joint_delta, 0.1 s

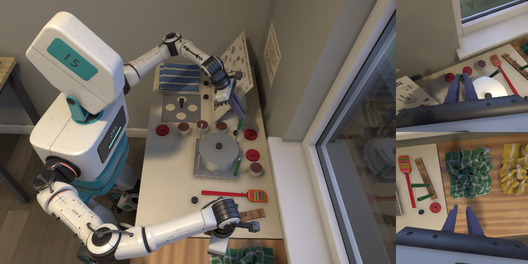R joints 108 30 -97 61 -78 99 -149, 580 -240 193, 0 0 -100, 0 -100 0, 26. L joints 103 62 -83 107 77 -82 46, 565 307 235, 57 0 -82, 0 -100 0, 14. Torso joints 254. Base. Camera 558 -571 1172, -12 61 -78, 97 25 5

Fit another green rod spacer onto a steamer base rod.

L499500500500499500500486 B500500500
